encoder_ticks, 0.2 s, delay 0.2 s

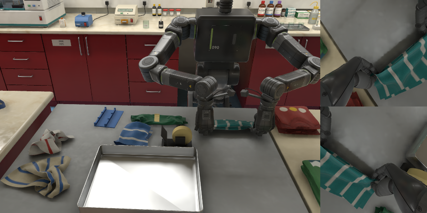R joints 69 28 -73 85 71 -92 51, 458 -106 831, -62 0 -79, 78 6 -62, 0, tips 15 48 120, 23 59 125, 4 58 124, -13 54 122, -27 55 109. L joints 71 28 -75 86 72 -91 52, 457 107 831, -62 0 -78, -78 6 62, 0, tips 15 -48 121, 25 -57 126, 4 -57 126, -12 -49 122, -28 -51 110. Torso joints 276. Base. Camera 1460 -261 1520, -86 -4 -51, -5 100 0
2833,2366,1220,3020,2853,997,2626,0,15,48,120,23,59,125,4,58,124,-13,54,122,-27,55,109,2851,2371,1192,3021,2871,1012,2634,0,15,-48,121,25,-57,126,4,-57,126,-12,-49,122,-28,-51,110,276,0,0,2048

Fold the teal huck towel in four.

2835,2355,1219,2988,2848,1005,2608,0,20,72,106,20,39,116,5,50,121,-13,54,122,-27,56,109,2852,2360,1191,2990,2867,1019,2615,0,20,-74,106,19,-35,116,5,-44,120,-12,-50,122,-27,-51,110,276,0,0,2048
